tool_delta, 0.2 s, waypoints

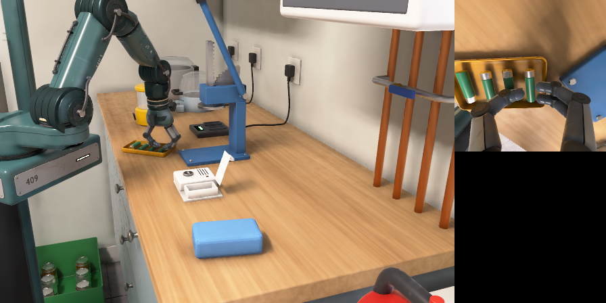R -186 420 1197, 3 99 10, 94 1 -33, 14, tips 0 -15 109, 10 14 110, -10 14 109. Camera 1345, 0 34 94, 100 0 0

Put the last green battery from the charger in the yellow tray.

R500500500500500500502t500499500i500501500m500501500
